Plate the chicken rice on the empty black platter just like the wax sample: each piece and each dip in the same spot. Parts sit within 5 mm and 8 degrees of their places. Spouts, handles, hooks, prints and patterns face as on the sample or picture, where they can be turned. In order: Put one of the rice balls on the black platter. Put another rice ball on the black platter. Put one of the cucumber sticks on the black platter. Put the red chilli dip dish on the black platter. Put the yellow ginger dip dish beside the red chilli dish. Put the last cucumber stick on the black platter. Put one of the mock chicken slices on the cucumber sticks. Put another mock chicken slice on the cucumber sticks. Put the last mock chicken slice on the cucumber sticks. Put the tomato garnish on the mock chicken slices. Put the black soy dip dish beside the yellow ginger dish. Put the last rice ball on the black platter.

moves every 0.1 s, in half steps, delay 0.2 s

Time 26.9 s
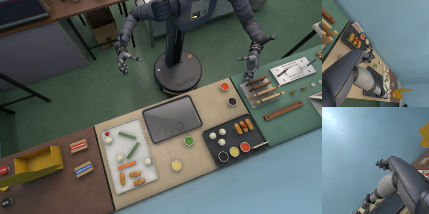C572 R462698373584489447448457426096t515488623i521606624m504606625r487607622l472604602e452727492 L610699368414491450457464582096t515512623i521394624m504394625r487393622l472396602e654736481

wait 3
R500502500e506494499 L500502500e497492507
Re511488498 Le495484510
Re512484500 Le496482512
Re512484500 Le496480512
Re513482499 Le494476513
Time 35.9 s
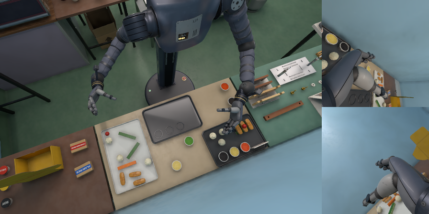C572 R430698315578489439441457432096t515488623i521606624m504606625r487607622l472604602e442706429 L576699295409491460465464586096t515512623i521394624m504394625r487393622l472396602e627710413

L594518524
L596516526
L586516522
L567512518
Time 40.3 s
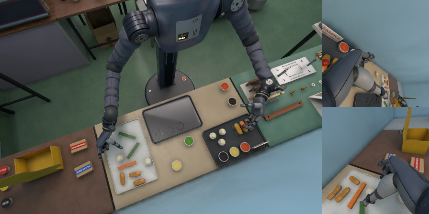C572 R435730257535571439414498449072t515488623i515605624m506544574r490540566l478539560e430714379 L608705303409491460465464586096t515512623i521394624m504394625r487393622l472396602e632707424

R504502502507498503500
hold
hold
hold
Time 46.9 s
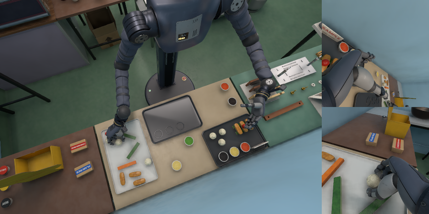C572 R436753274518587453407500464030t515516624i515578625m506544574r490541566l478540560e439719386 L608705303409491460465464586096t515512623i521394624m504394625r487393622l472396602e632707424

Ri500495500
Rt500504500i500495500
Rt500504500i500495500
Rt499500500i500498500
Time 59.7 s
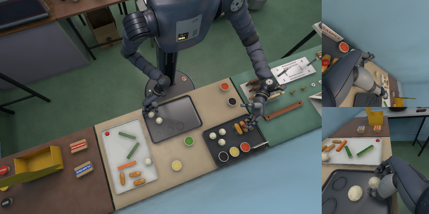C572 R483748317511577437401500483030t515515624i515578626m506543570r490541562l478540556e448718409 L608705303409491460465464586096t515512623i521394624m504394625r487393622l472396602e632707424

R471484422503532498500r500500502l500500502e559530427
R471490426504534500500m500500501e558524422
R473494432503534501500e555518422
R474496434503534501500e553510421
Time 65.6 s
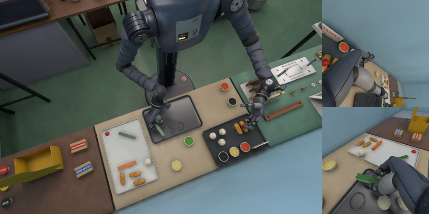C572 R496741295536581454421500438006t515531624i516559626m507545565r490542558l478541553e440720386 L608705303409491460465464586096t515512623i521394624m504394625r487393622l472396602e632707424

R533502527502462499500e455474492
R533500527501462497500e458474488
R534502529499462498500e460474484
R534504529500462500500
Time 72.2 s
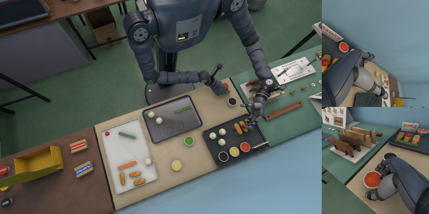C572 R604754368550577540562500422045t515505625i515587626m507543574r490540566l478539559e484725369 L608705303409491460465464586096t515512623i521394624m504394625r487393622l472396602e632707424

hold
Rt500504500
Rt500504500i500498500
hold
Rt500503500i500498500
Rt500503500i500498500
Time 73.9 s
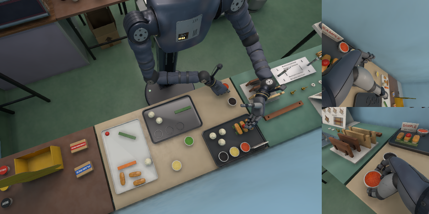C572 R604754367550577540562500422032t515515624i515581625m507543571r490540563l479540556e483725369 L608705303409491460465464586096t515512623i521394624m504394625r487393622l472396602e632707424

R422472437500534500500m500500497r500500497l500500498e438506517
R420480434500536500500
R421488436500538500500m500500497r500501497l500501498
R425492438500538500500
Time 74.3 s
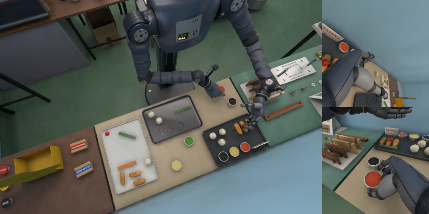C572 R591745356556577531548500412032t515515624i515581625m507544567r490540560l478540554e473726370 L608705303409491460465464586096t515512623i521394624m504394625r487393622l472396602e632707424

R427496441500538500500
R430498442500540500500m500501498r500501499l500501499e466498537
R431500444500540500500e473498533
R433500445498538501500e480498533
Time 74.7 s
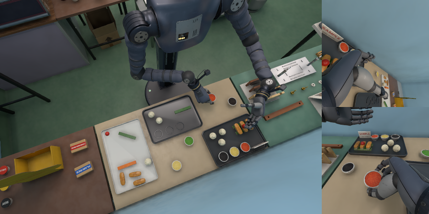C572 R575743342563576514522500402032t515515624i515581625m507544564r490541557l478541552e462726378 L608705303409491460465464586096t515512623i521394624m504394625r487393622l472396602e632707424

R432502443498538501500m500501500r500501499e485498533
R432502443500540500500e488496531
R431502444500540500500e492496526
R429504440500538500500e496498521
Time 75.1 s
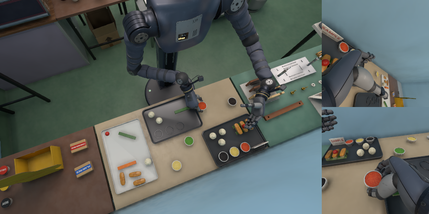C572 R560743329564577495493500400032t515515624i515581625m507545563r490542556l478542551e457725385 L608705303409491460465464586096t515512623i521394624m504394625r487393622l472396602e632707424

R427508437500538500500e498500515
R426510435498538501500e499500510
R430512439498534501500e499500503
R437516447500528500500
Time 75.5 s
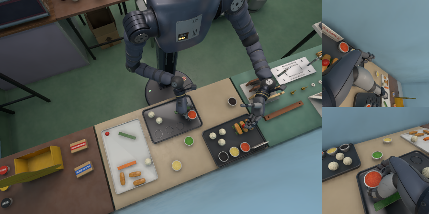C572 R544744315560576477464500407033t515515624i515581625m507545563r490543556l478542551e455725390 L608705303409491460465464586096t515512623i521394624m504394625r487393622l472396602e632707424

R454520463500520500500
R475520478501512502500
R489514490
R496506498500502500500
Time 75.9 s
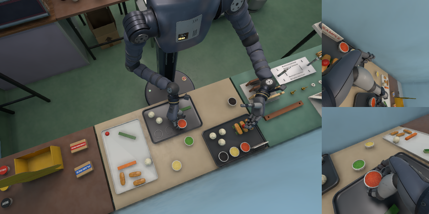C572 R530748303554576465445500416033t515515624i515581625m507545563r490543556l478542551e455724390 L608705303409491460465464586096t515512623i521394624m504394625r487393622l472396602e632707424

hold
hold
R503508501
R504514502
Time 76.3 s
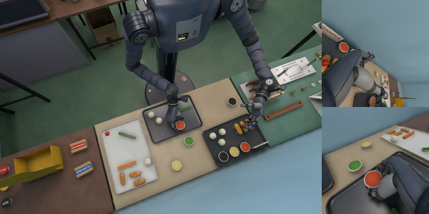C572 R529750301553577464443500418033t515515624i515581625m507545563r490543556l478542551e455725390 L608705303409491460465464586096t515512623i521394624m504394625r487393622l472396602e632707424

R502514503
R501510502
hold
hold
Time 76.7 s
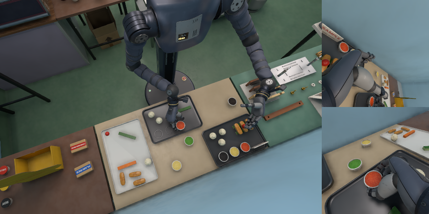C572 R529752302553577464443500418033t515515624i515581625m507545563r490543556l478542551e456725391 L608705303409491460465464586096t515512623i521394624m504394625r487393622l472396602e632707424

Rt500507499i501494500
Rt500502500i500498500
R500498500t500499500i500501500
Rt500498500i500502500
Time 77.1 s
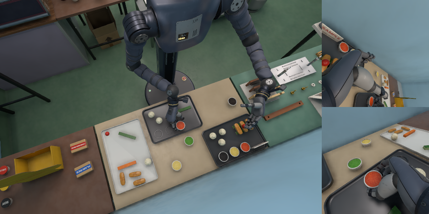C572 R529753302553577464443500418033t515515624i515582625m507545563r490543556l478542551e456725391 L608705303409491460465464586096t515512623i521394624m504394625r487393622l472396602e632707424

R500492500t500497500i500503500
R499484498t500496500i500504500
R497474488t500493500i500505500m500499505r500500503l501498503e497500483
R492466472i500503500m500498507r500499504l500499503e497500469
R486466443500502500500i500501500m500498507r500498507l500499504e503502451
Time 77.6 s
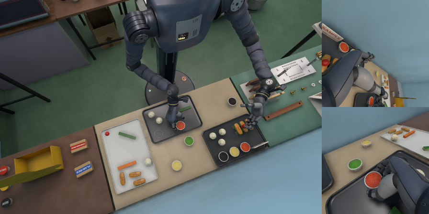C572 R529751302553577464443500418038t515512624i515585625m507545563r490543556l478542551e456725391 L608705303409491460465464586096t515512623i521394624m504394625r487393622l472396602e632707424

R481472418500504500500m500500506r500499504l500499502e508500436
R478482406500504500500t500499500m500500504r500500504l501498504e510498431
R476488402500506500500m500500503r500500502e510494431
R477492404500506500500r500500502e512492432
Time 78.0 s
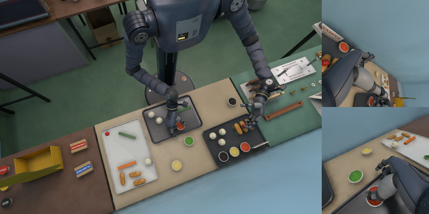C572 R526744290552577463442500419044t515506624i515588625m507543571r490541562l478540555e456725381 L608705303409491460465464586096t515512623i521394624m504394625r487393622l472396602e632707424

R478496403500506500500r500500502l500500502e513490433
R478498403498506501500r500499502e514488435
R481500406498506501500e515484437
R484504421500504500500
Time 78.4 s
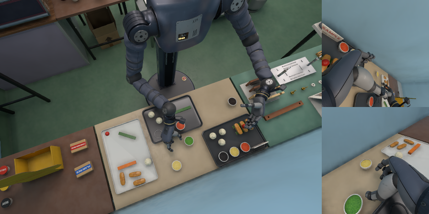C572 R521742268551577461439501421045t515506624i515588625m507543574r490541565l479539558e459723365 L608705303409491459465464586096t515512623i521394624m504394625r487393622l472396602e632707424

R489506436500504500500
R495508456
R499508472
R500506488
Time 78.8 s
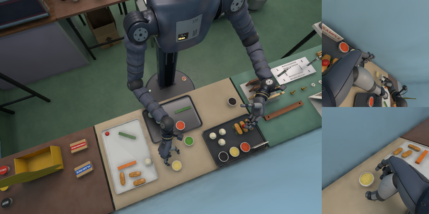C572 R518743250549577459436500423045t515506624i515588625m507543574r490540566l478539559e462720353 L608705303409491459465464586096t515512623i521394624m504394625r487393622l472396602e632707424

R501502497
hold
hold
R511514491
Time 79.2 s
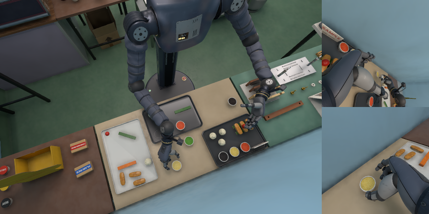C572 R518744246549577459436500424045t515506624i515588625m507543574r490540566l478539559e464719351 L608705303409491460465464586096t515512623i521394624m504394625r487393622l472396602e632707424

R520530483
R521538485
R516536488
R510528494
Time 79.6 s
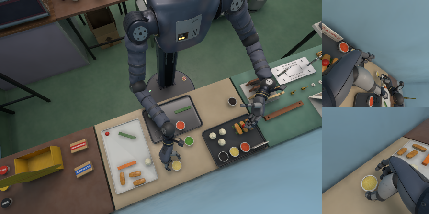C572 R520748245549577459436500424045t515506624i515588625m507543574r490540566l478539559e466719350 L608705303409491460465464586096t515512623i521394624m504394625r487393622l472396602e632707424

R503518498
R500508500
hold
R500500500
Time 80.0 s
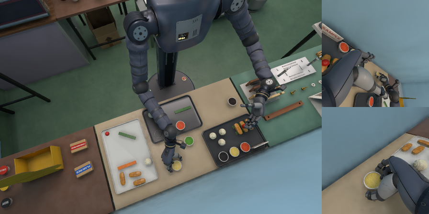C572 R522754243549577459436500424045t515506624i515588625m507543574r490540566l478539559e470719349 L608705303409491460465464586096t515512623i521394624m504394625r487393622l472396602e632707424

hold
Rt500504500i500495500
Rt500505500i500494500
Rt500505500i500494500
Rt500504500i500495500
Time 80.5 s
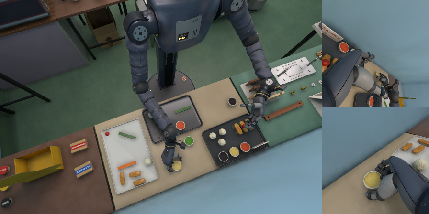C572 R522754243549577458435500424042t515508624i515585625m507543574r490540566l478539559e470719349 L608705303409491460465464586096t515512623i521394624m504394625r487393622l472396602e632707424

Rt500504500i500495500
Ri500495500
Rt500501500i500498500
Rt501506500i501494500m500500498r500500498l500500499
R498496501t501508499i501492499m500500497r500500497l501500497
R496478509m500500497e484500500
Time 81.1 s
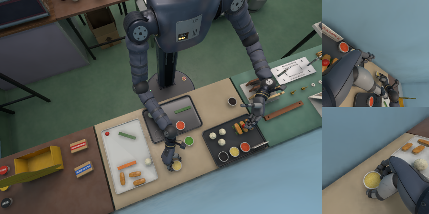C572 R522754243549577458435500424035t515511624i515580625m507543574r490540566l478539559e470719349 L608705303409491460465464586096t515512623i521394624m504394625r487393622l472396602e632707424

R495458522500496500500t501510499i501491499m500500497r500500497l501501497
R488452549500488500500m500500497r500500497l501501497
R481458577500480500500m500500497r500500497
R478472591500474500500m500500497r500500497l500500498
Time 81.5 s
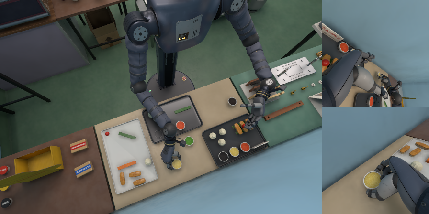C572 R522748246550577460437500422034t515512624i515578625m507543570r490540563l479539556e467719350 L608705303409491460465464586096t515512623i521394624m504394625r487393622l472396602e632707424

R478486595500472500500e408494553
R479496597500470500500m500500497r500501497l500500498e405484551
R479500597500470500500e406476553
R478506595502470499500
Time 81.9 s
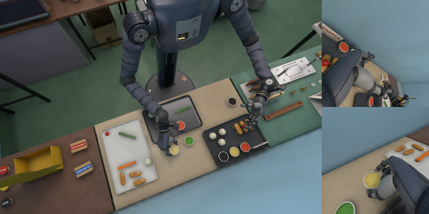C572 R517743267556577470453500412033t515512624i515579625m507543567r491540559l479540553e450720361 L608705303409491460465464586096t515512623i521394624m504394625r487393622l472396602e632707424

R481512591502472499500m500501498r499501499l500501499
R483518576500478500500
R488522557500484500500
R493522535500490500500m500501499r500501499l500501499
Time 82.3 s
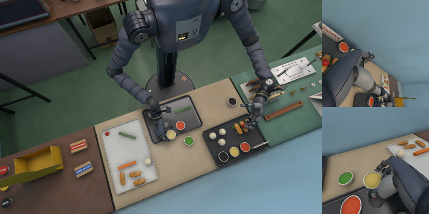C572 R513745288562577482472500404034t515512624i515579625m507544564r490541557l479540552e431714372 L608705303409491460465464586096t515512623i521394624m504394625r487393622l472396602e632707424

R496520516
R499512505500498500500
hold
hold
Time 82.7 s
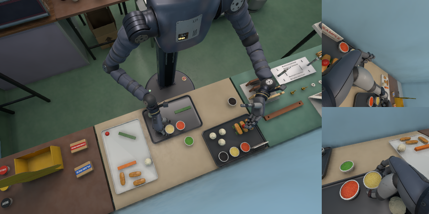C572 R512749294562577486478500402034t515512624i515579625m507545563r490542556l478542551e426711378 L608705303409491460465464586096t515512623i521394624m504394625r487393622l472396602e632707424

R500500500
hold
R500508500
R500514500
R500514500
R500510500
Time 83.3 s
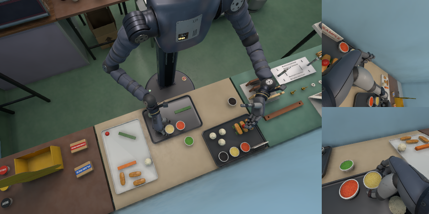C572 R512750294562577486479500402034t515512624i515579625m507545563r490542556l478542551e426711379 L608705303409491460465464586096t515512623i521394624m504394625r487393622l472396602e632707424

hold
hold
Rt500507500i500493500r500501500
R498498501t500502500i500498500
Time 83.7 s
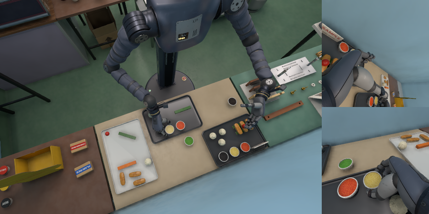C572 R512752294563577486479500402035t515512624i515579625m507545563r490543556l478542551e427712379 L608705303409491460465464586096t515512623i521394624m504394625r487393622l472396602e632707424

Rt500499500i500501500r500499500
R500498500t500498500i500502500r500499500
R500492500t500497500i500503500
R500484500t500496500i500504500e492492491
R500472500t500497500i500505500m500499505r500500503l500499503
R500464500m500498507r500499504
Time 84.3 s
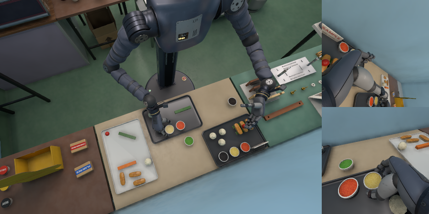C572 R512751294563577486479500402039t515510624i515582625m507545563r490542556l478542551e426712379 L608705303409491460465464586096t515512623i521394624m504394625r487393622l472396602e632707424

R500474500m500499508r500499508l501498506
Rm500500506l500499503
Rm500500505
Rt500501500r500500502l500500502
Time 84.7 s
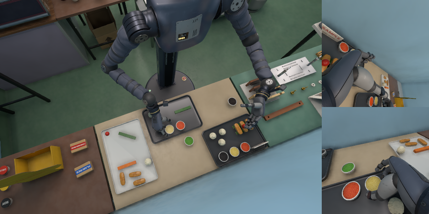C572 R512745294562577486479500402042t515507624i515586625m507543570r490540562l479540556e424710377 L608705303409491460465464586096t515512623i521394624m504394625r487393622l472396602e632707424

R496498498t500505500i500496500l501499504
R481488488t500512500i500489500
R462480476t500512500i500488500
R438482460501502502500t500510500i500488500
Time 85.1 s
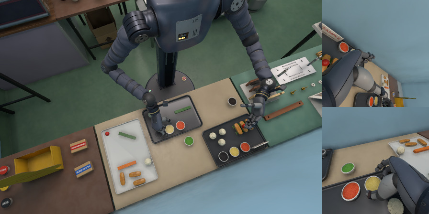C572 R511745294562577486479500402039t515510624i515584626m507543574r490540565l479539559e424710377 L608705303409491460465464586096t515512623i521394624m504394625r487393622l472396602e632707424

R419490448503502505500t500508500i500494500e446442465
R408496446502502508500t500501500i500496500e443434464
R406498449500502507500t500502500e450432472
R403498460501504506500i500496499l500501499
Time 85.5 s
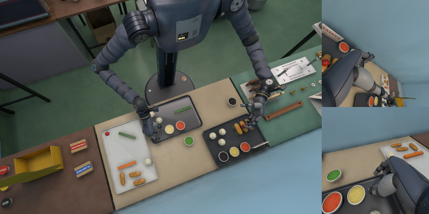C572 R496742285560579487478500402020t515522624i515571626m507543574r490540566l479539560e415701372 L608705303409491460465464586096t515512623i521394624m504394625r487393622l472396602e632707424

R399500473502504508500t501506499i501492498m500500498r500500498l500501498
R396500491502504511500t500501500i500498500m499500500r500500501l500501500
R395500508502504511500t500504499i500497499m500500499r500500499l500500499
R399502522502502508500t499499501i499504501m500500501r500500501l500500501
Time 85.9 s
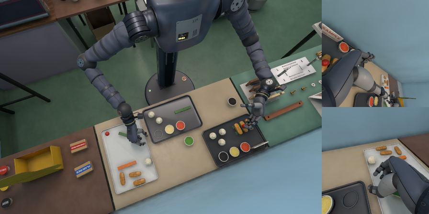C572 R474742277555582486475500403014t515525624i516565624m507543573r490540565l479539559e404685367 L608705303409491460465464586096t515512623i521394624m504394625r487393622l472396602e632707424

R404502530501502506500
R417504532501502506500
R431510528501502506500t500499500
R452514517
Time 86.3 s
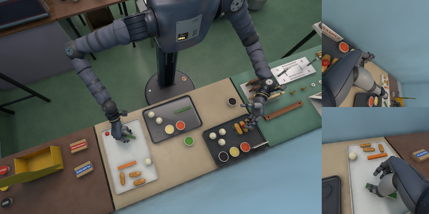C572 R452742282550585486473500404016t515525625i515568625m507543574r490540566l479539559e396669373 L608705303409491460465464586096t515512623i521394624m504394625r487393622l472396602e632707424

R473516509
R489510505
hold
hold
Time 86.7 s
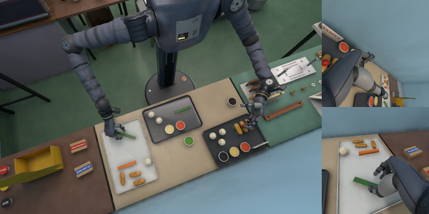C572 R443745285549586486473500404017t515524625i515569625m507543574r490540566l479539560e394665378 L608705303409491460465464586096t515512623i521394624m504394625r487393622l472396602e632707424

R511516498
R520534495
R519538493
R512536497
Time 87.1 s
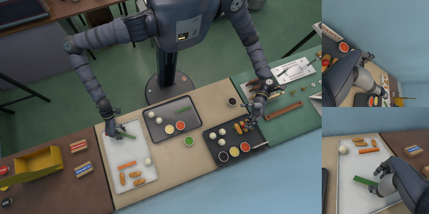C572 R444748285549586486473500404017t515524625i515569625m507543574r490540566l479539560e395666378 L608705304409491460465464586096t515512623i521394624m504394625r487393622l472396602e632707424

R507528500
R504518500e504512495
hold
R500502500
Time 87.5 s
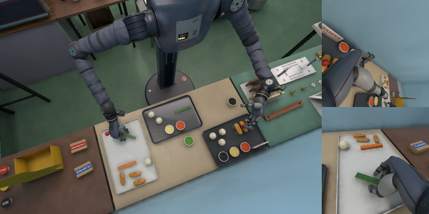C572 R447755284549586486473500404017t515524625i515569625m507543574r490540566l479539560e397674377 L608705303409491460465464586096t515512623i521394624m504394625r487393622l472396602e632707424

hold
hold
Rt500505500i500496500
Rt500506500i500495500
Rt500506500i500495500
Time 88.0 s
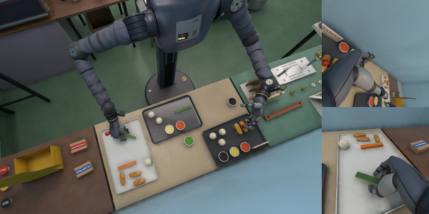C572 R447756285548586486473500404017t515524625i515569625m507543574r490540566l479540560e398675376 L608705303409491460465464586096t515512623i521394624m504394625r487393622l472396602e632707424

Rt500505500i500494500
Rt500505500i501495500
Rt500505500i501494500
Rt500503499i500497499
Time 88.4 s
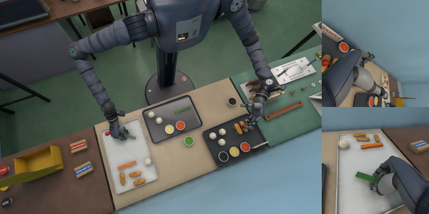C572 R447756284548586486473500404007t515531625i515562626m507543574r490540566l479539560e398675376 L608705303409491460465464586096t515512623i521394624m504394625r487393622l472396602e632707424

Rt501507497i501493497m500500498r500500498l500500498
R503496501i501492497m500500497r500500497
R508476505t501509498i501491498m500500497l501500497
R519456512500498500500i501492498m500500497r500500497
R543448528501492502500m500500497r500500497l501501498
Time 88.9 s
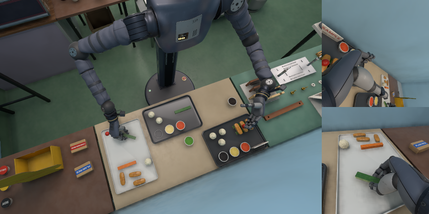C572 R447755285548586486473500404005t515532624i516561625m507543572r490540564l478540558e397674376 L608705303409491460465464586096t515512623i521394624m504394625r487393622l472396602e632707424

R567452541501486502500m500500497l500500498
R581464549500484500500t501508498m500500497r500500497l500500498
R585474551499482498500e502506508
R586482553499480498500m500500497r499501498l500501498
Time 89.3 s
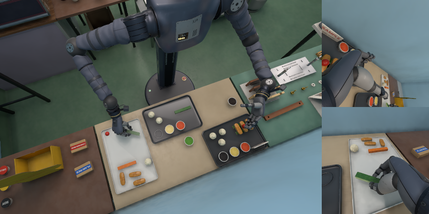C572 R456745290548587489478500402005t515532625i515560626m507544569r491540561l479540555e396670379 L608705303409491460465464586096t515512623i521394624m504394625r487393622l472396602e632707424

R586490553500478500500
R587494555502478499500
R589496554502478499500m500501499r500501499l500501499
R588498552500478500500
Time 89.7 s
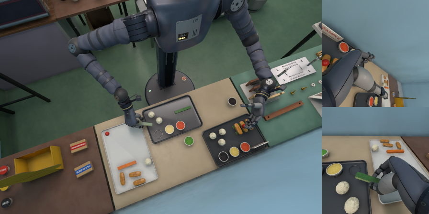C572 R475741302549587496493499400005t515532625i515560626m507544565r490541558l479541553e397674380 L608705303409491460465464586096t515512623i521394624m504394625r487393622l472396602e632707424

R586500553500478500500e520540483
R586504553500478500500e525546483
R586506553502478499500
R587506555502478499500
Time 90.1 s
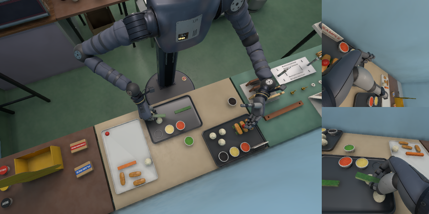C572 R494741314549587504509500400005t515532625i515560626m507545564r490542557l478542552e401682378 L608705303409491460465464586096t515512623i521394624m504394625r487393622l472396602e632707424

R587510555500480500500
R585518551499482498500
R581524549500482500500
R564530540500486500500
